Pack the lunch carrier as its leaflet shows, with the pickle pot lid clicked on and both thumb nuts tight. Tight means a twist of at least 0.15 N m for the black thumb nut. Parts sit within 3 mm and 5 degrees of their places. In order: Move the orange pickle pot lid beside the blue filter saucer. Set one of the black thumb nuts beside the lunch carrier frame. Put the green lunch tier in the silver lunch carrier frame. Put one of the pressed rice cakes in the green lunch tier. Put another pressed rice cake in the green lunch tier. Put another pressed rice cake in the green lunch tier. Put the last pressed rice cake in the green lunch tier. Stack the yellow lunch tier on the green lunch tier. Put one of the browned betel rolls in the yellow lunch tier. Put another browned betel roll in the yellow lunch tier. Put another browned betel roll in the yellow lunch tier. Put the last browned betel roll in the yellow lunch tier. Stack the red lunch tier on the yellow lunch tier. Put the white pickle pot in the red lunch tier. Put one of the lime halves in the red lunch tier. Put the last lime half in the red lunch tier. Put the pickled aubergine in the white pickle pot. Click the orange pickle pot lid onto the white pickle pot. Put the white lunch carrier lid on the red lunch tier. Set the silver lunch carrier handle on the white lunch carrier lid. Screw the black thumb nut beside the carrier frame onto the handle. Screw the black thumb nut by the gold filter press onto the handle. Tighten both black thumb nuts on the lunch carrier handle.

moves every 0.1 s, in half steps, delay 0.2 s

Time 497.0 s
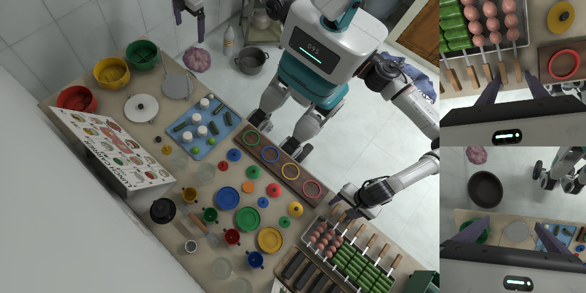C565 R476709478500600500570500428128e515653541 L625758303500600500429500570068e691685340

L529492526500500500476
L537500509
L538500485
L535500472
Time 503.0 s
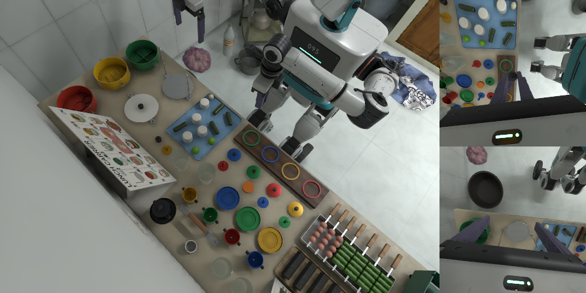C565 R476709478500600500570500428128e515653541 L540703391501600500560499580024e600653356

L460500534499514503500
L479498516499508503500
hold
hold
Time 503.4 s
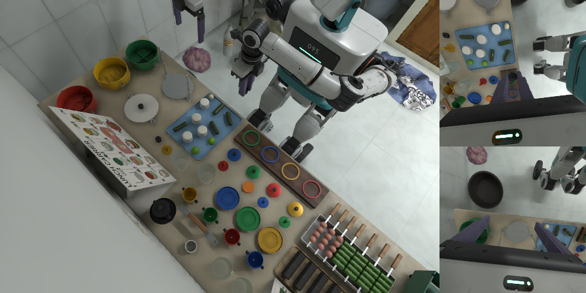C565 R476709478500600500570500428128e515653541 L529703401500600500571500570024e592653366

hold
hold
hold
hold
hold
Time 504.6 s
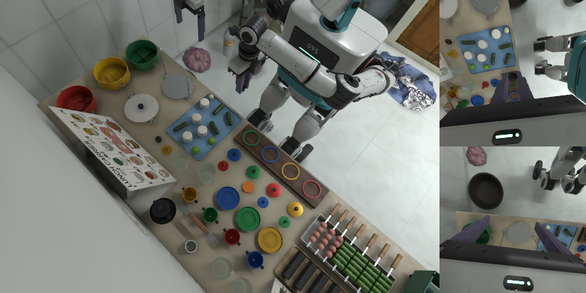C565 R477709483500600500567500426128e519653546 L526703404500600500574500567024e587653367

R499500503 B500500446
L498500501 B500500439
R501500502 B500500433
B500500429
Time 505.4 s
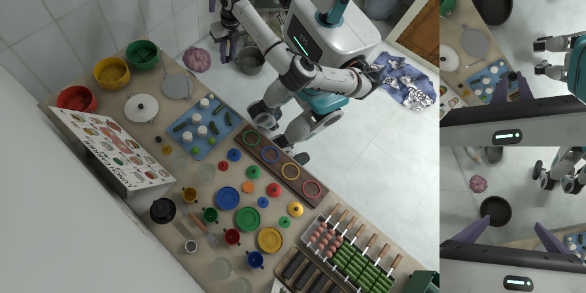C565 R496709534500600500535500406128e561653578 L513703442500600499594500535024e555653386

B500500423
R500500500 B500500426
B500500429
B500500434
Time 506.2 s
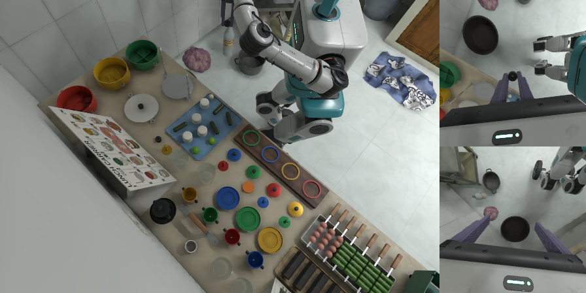C565 R540709579500600500491500400128e616654590 L516703489499600500600500492024e531653419

B500500473
R499500498 L499500498 B500500482
R497500499 L498500497
B505500499
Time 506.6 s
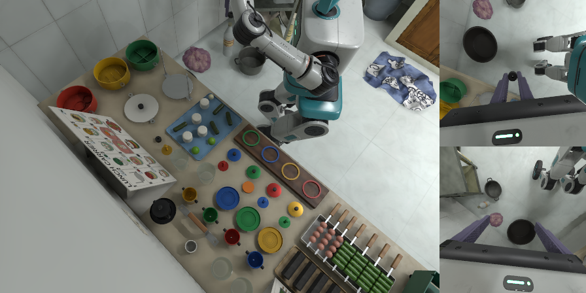C565 R553709586500600500481500402128e627653590 L520703499499600500598501481024e527653427

B515500500
L498502501 B528500499
B540500499
R497502499 B549500500
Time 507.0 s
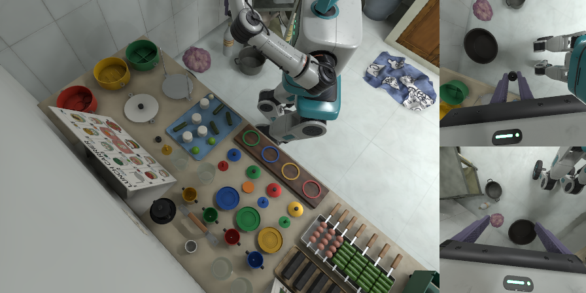C565 R549709587500600500481500402128e621653591 L516703500499600500598501481024e521653428

B556500500
B561500499
B562500499
B561500499
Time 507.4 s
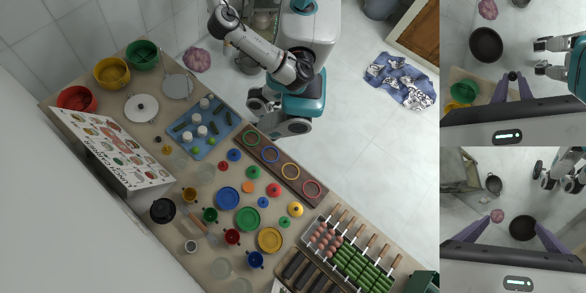C565 R527709591500600500480500402128e598653596 L494703504499600500598501481024e497653433

B558500499
B552500499
B544500499
L502498499500500500500 B534500500
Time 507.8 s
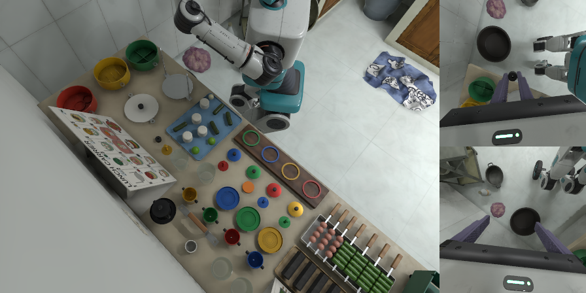C565 R501709597500600500480500402128e573653601 L467703510500600500598500480024e472654438

B522500500
B510500500
L504498499 B502500503
B500500511
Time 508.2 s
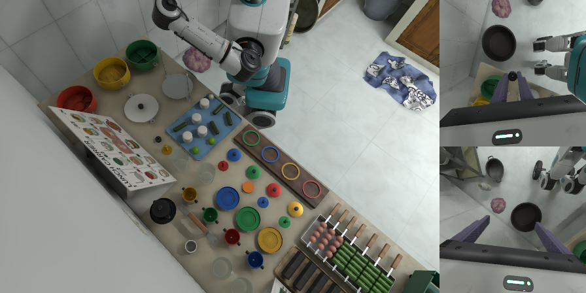C565 R488709600500600500480500402128e562653603 L454703513500600500598500480024e461654440

B501500521
R497500499 B502500531
R497500499 B503500540
L499500498 B504500548
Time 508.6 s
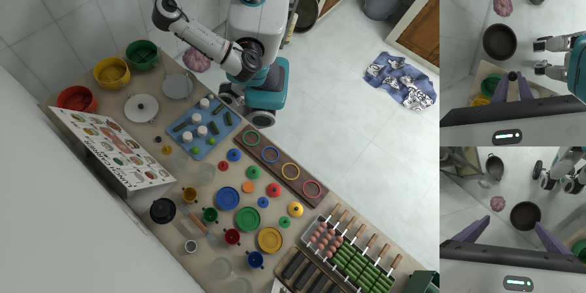C565 R482709597500600500484500401128e554653603 L452703508500600500599500485024e463653435

R499500498 B504500554
B504500561
R499500498 L502500499 B505500567
B505500572
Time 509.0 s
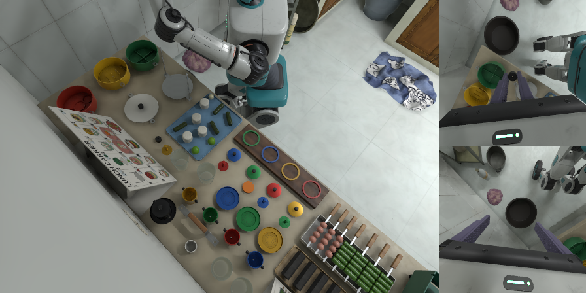C565 R462709584500600500500500400128e530653602 L446703493500600500600500500024e468654421

L499500498 B505501575
B505501577
B505500579
B505500579
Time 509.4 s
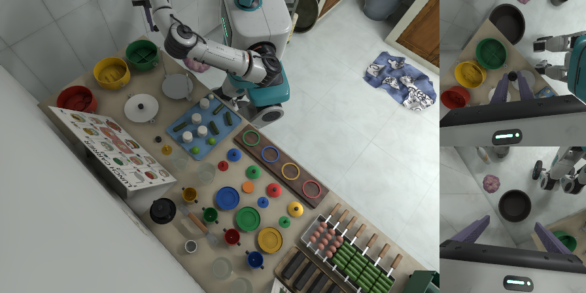C565 R436709561500600500522500403128e499652593 L442703468500600500597500522024e480654403

R500500500 B506500578
B506501576
B505501573
B504500568
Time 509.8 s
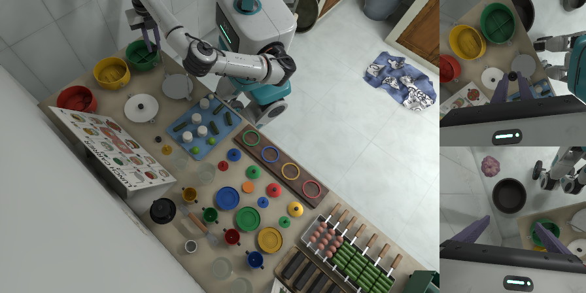C565 R416709531500600500545500411128e468652577 L443703442500600500589500545024e496654388

B504500563
B504500556
R500500500 B503500549
R501500502 B503500541
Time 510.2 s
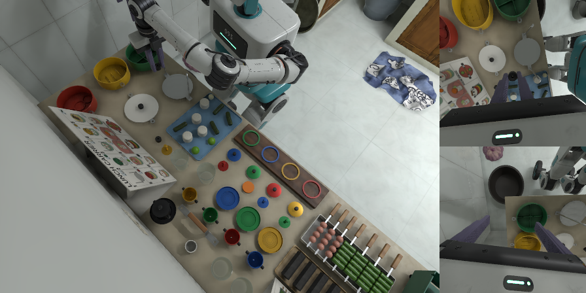C565 R404709502500600500563500422128e447652559 L450703421500600500578500563024e512654379

B502500533
L498500501 B501500524
R499500503 B501500514
L499500503
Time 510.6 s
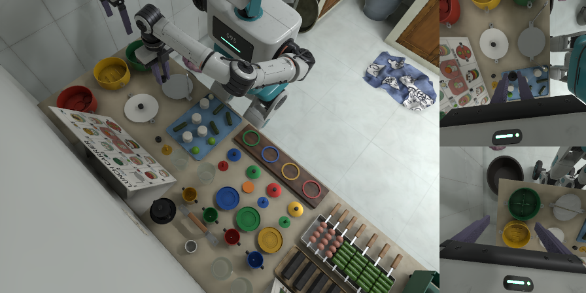C565 R401709484500600500571500430128e438652548 L455703409500600500570500572024e521654375

hold
hold
hold
hold
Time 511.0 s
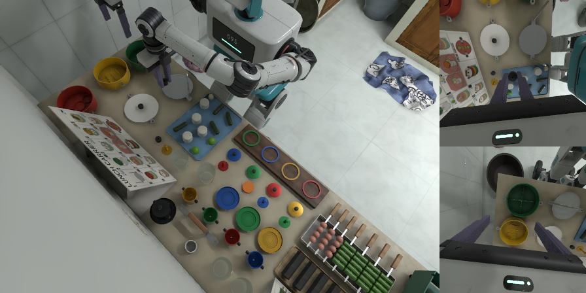C565 R400709483500600500572500431128e437653547 L456703408500600500569500573024e521654375

hold
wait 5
R500500500500500500460 L498524504
R500500500500500500460 L497552509
R500500500500500500460 L496574512
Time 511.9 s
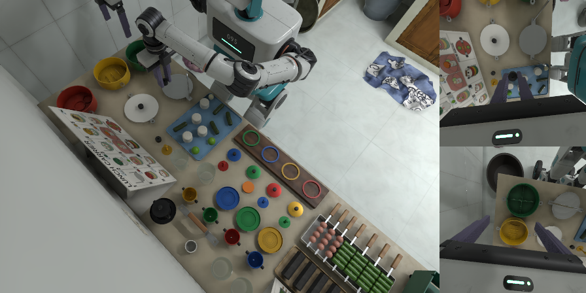C565 R400709482500600500572500431128e437653547 L456703408500600500569500573024e521655375

L494586513
R500500500500500500460 L496594512
R500500500500500500460 L497596509
R500500500500500500460 L499596506
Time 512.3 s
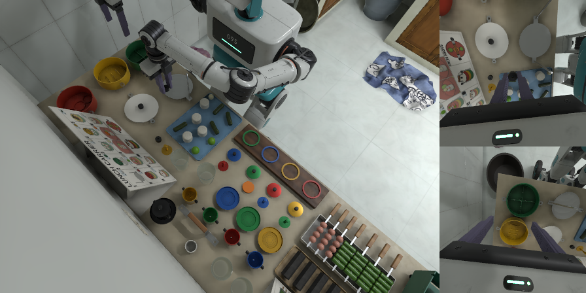C565 R400709482500600500572500431088e437653547 L455721410500600499569500573024e519663373

R500500500500500500460 L499596503
R500500500500500500460 L500594500
R500500500500500500460 L500588500
R500500500500500500472 L500570500
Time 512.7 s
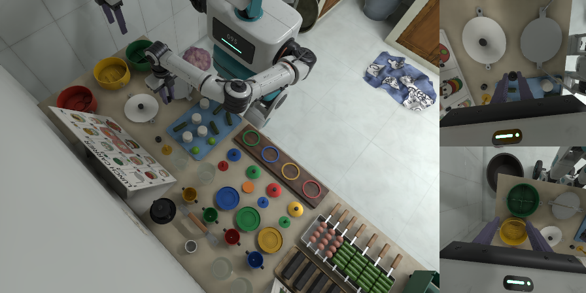C565 R400709482500600500572500431053e437653547 L455742412500600500569500573024e517674371

L500552500
L500536500
L500524500
hold
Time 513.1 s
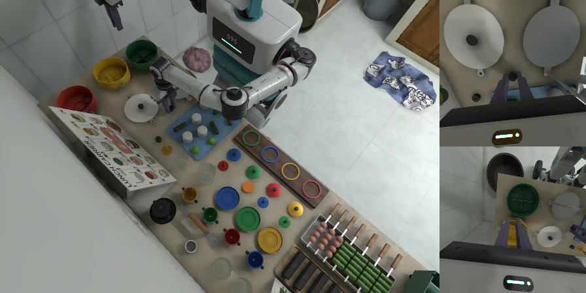C565 R400709482500600500572500431017e437653547 L455757411500600500569500573024e517680370

L500502500500500500512
hold
hold
hold
hold
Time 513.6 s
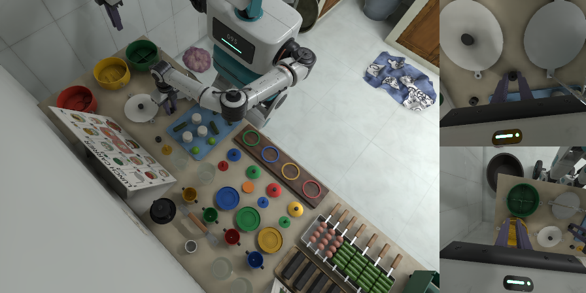C565 R400709482500600500572500431017e437653547 L455759412500600500569500573024e517681370

hold
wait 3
R499502503500502500500
R499504506500504500500
R501506509499506498500
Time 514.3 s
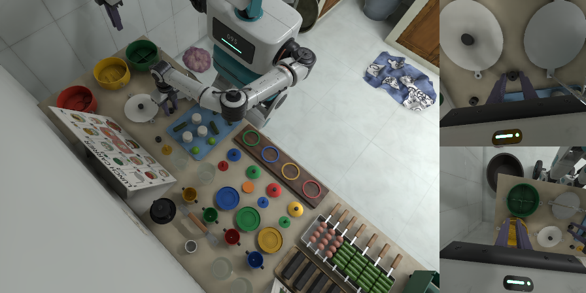C565 R400709483500600500572500431017e437653547 L455759411500600500569500573036e517681370

R500508512499510498500e505508511
R500510514499512498500e508506512
R501512516499514498500e507512514
R504516517496516498500e507520517
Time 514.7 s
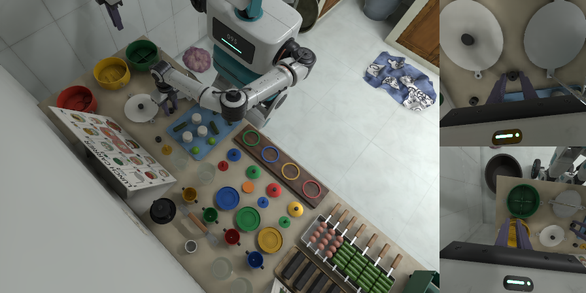C565 R400711485501600499567499426017e438655550 L455759411500600500569500573036e517681370

R504520517496518498500
R505522516497520495500
R508524512497522495500e503526515
R508528509497522495500e504530517
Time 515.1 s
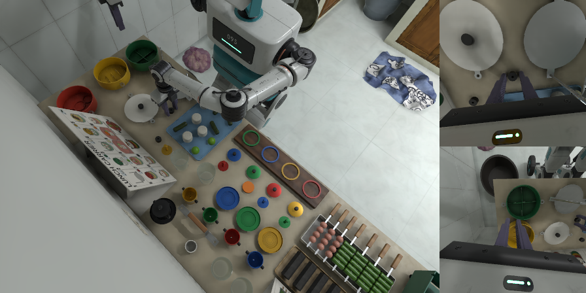C565 R401715489503600496556495417017e439660554 L455759411500600500569500573036e517681370

R511530505497520492500e499534513
R514532500497518492500e497538509
R516534495497518492500e496540508
R517532489497518492500e493540504
